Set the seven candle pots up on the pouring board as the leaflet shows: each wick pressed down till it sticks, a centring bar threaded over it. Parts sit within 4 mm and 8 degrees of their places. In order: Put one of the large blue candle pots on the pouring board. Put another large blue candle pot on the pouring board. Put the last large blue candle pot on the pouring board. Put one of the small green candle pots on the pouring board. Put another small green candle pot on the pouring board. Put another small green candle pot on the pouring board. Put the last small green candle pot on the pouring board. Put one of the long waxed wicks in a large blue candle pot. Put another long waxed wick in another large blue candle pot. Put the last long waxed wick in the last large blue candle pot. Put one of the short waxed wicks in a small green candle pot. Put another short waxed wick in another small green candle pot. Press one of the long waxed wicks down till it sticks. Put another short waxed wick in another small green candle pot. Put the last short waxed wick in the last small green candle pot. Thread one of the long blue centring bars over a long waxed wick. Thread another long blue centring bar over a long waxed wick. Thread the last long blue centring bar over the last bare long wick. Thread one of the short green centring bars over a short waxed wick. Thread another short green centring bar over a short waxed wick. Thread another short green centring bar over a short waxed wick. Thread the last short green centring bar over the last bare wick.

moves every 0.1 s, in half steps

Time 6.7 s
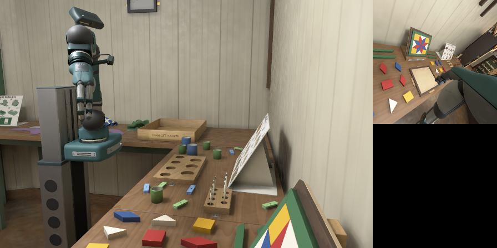C510 R432525441501600500526500403096t515488623i521606624m504606625e397476553

hold
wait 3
Re500490500
hold
R500502500e500482500
Re500482500
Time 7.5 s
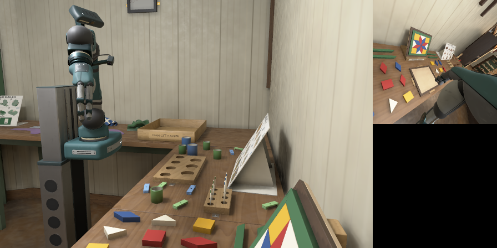C510 R432525441501600500526500403096t515488623i521606624m504606625e397474553

Re500478500
Re500478500
Re500476500
Re500472500
Re499472498
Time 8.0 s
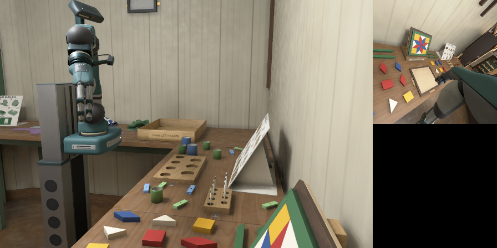C510 R432525441501600500526500403096t515488623i521606624m504606625e397468553

Re501470498
Re501468498
Re501466496
Re501464496
Re503464495
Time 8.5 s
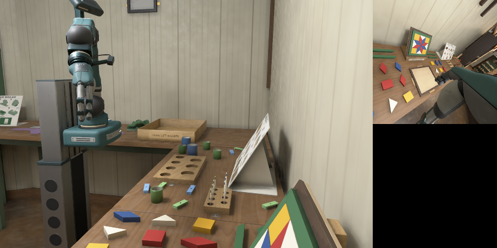C510 R432525441501600500526500403096t515488623i521606624m504606625e397460552

Re502462493
Re502462493
Re502462491
R500502500e503462491
Re503462489
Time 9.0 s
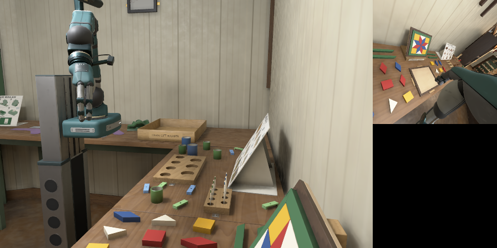C510 R432525441501600500526500403096t515488623i521606624m504606625e398450550

Re503462489
Re503462489
Re503462489
Re504464486
Re504464486
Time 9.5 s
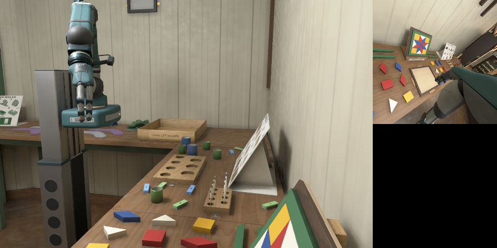C510 R432525441501600500526500403096t515488623i521606624m504606625e399440547

Re504464486
Re504466484
Re504468484
Re504468486
Re504468484
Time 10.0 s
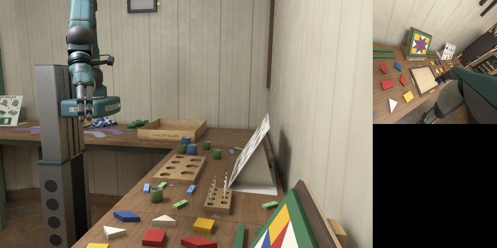C510 R432525441501600500526500403096t515488623i521606624m504606625e400432543

Re504468484
Re506470484
Re506470484
R500498500e505470482
Re505470482
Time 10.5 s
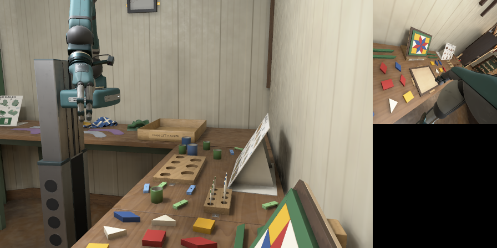C510 R432525441501600500526500403096t515488623i521606624m504606625e401424538

Re505472482
Re505474482
Re505474482
Re505474482
Re505474482
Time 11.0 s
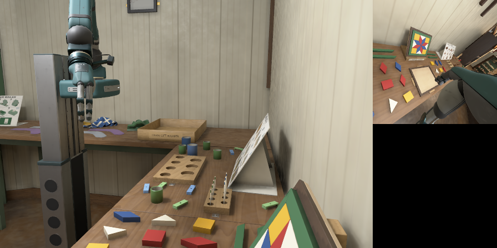C510 R432525441501600500526500403096t515488623i521606624m504606625e403417534

Re505476482
Re505476482
Re506480484
R500498500e504482486
Re503486489
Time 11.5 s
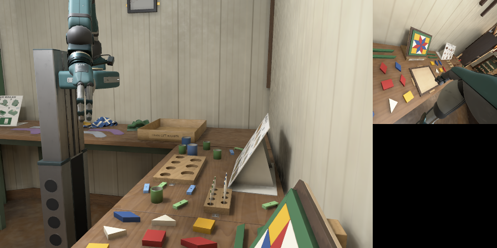C510 R432525441501600500526500403096t515488623i521606624m504606625e404412529

Re503488491
Re502490491
Re502490491
hold
Re502492493
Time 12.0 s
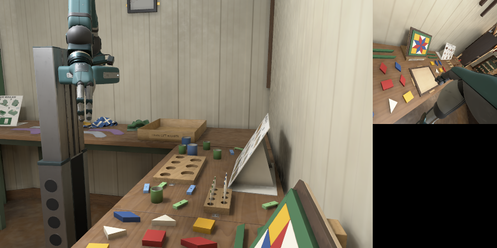C510 R432525441501600500526500403096t515488623i521606624m504606625e404409527

hold
hold
Re499496498
hold
hold
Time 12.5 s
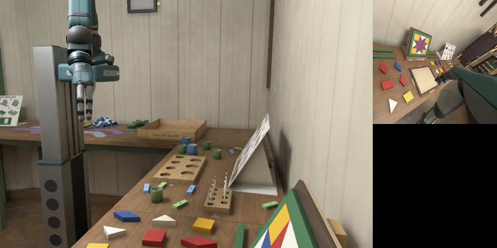C510 R432525441501600500526500403096t515488623i521606624m504606625e405408526

hold
hold
R505510532500498500500t500506501i500494501m500493500
R513522563500494500500t500504501i500495501m500499500
R519530590500492500500t500518504i500488503m500492501
R522536602500490500500t500506500i500495500m500495500
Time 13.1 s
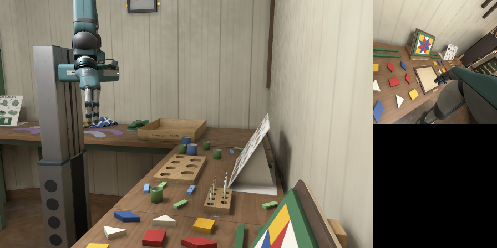C510 R434529451501600500529500404090t515495625i521599626m504602626e406406528

R522538608500488500500t500502499
R524540608501488502500m500496499
R524540608502486501500t500502500i500499500m500498500
R524540608502486499500t501520501i500487501m500492500
R524538608500484500500t500507500i500496500m500497500
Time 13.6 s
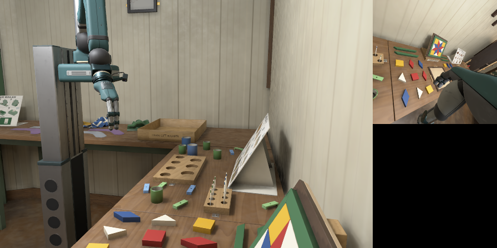C510 R440539479500600500540500408073t515504625i521591626m504594625e412404532

R524538608500484500500t500495499i500503499m500501500
R526540607502482499500m500503500
R526540609502482499500
R526540609502480499500
R524540610500478500500
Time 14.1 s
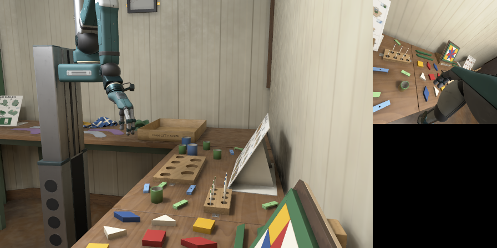C510 R445549506500600500554500416079t515500624i521594625m504594625e423408534

R524540610500476500500
R524540610500474500500
R526540609502472499500
R526540609502470499500
R526538609502468499500
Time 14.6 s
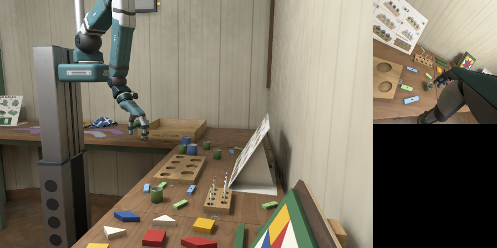C510 R451559533500600500572500431079t515500624i521594625m504594625e441420538

R525538612502466499500
R525538612500464500500
R524540608500464500500
R520534596502468499500
R517526576502474499500
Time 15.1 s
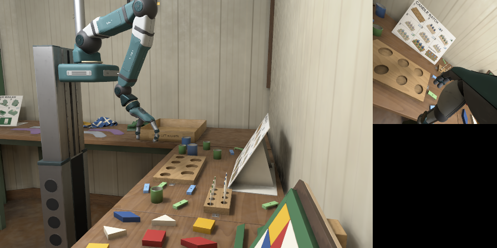C510 R456569560500600500590500456079t515500624i521594625m504594625e459434554

R509514545502484499500
R506506519
hold
hold
hold
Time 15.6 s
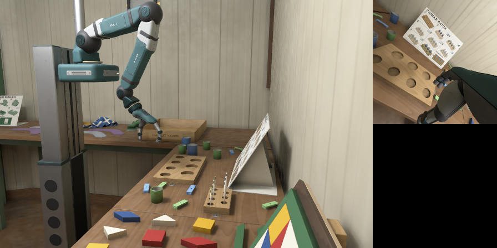C510 R458571566500600500593500463079t515500624i521594625m504594625e463437559

hold
B504500500
B516500499
B532500499
R506502498 B546500498
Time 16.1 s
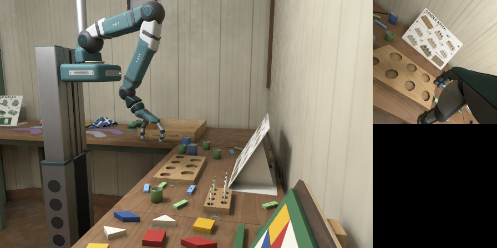C510 R463570565500600500593500462079t515500624i521594625m504594625e469437559

B554500498
B555500498
B549500498
B538500498
B523500499
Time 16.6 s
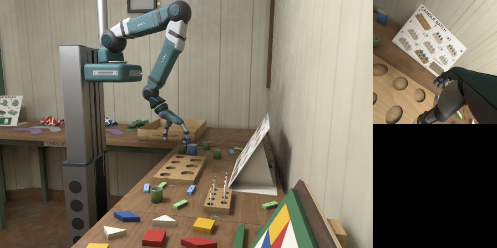C510 R489571561499600500592501462079t515500624i521594625m504594625e494437555

hold
hold
hold
hold
hold
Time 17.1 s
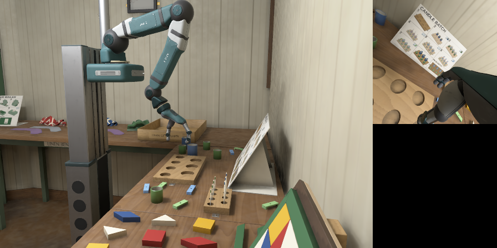C510 R490571561500600500592500462079t515500624i521594625m504594625e496437555

hold
hold
R506492527500488500500
R518488557500478500500
R523490583500468500500
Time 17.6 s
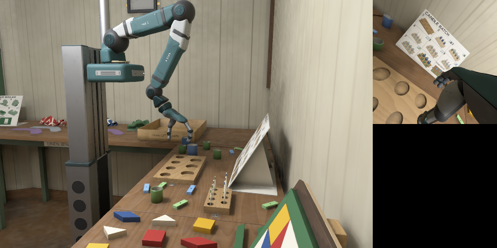C510 R492569566500600500595500469079t515500624i521594625m504594625e497436561

R521494596500464500500
R517496604500460500500
R512498607500460500500
R507500611502460499500
R501500611502460499500
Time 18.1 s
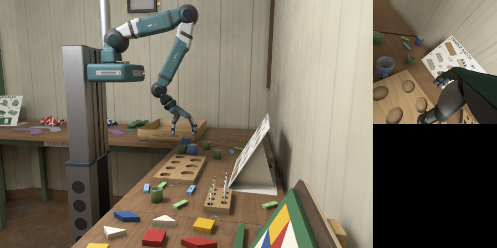C510 R496569591500600500600500503079t515500624i521594625m504594625e501434588

R495500612502460499500
R489500612502460499500
R482500612502460499500
R476502614502460499500
R470508614502460499500
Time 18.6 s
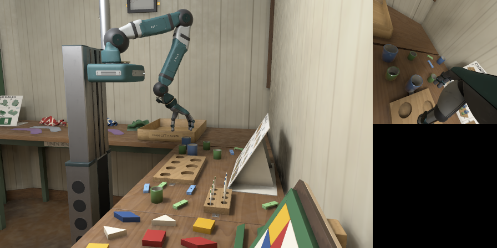C510 R493569619500600500593500537079t515500624i521594625m504594625e495433616

R466522607500462500500
R469554583501470502500
R475582556502482501500
R486588529502492501500
R495576512
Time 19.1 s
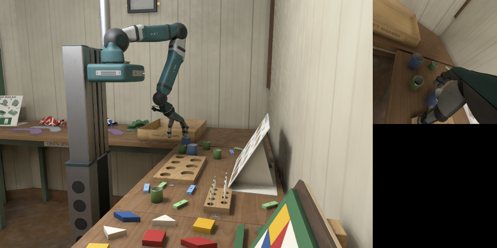C510 R487583637500600500582500557079t515500624i521594625m504594625e489447634

R497546503
hold
hold
hold
B505500500
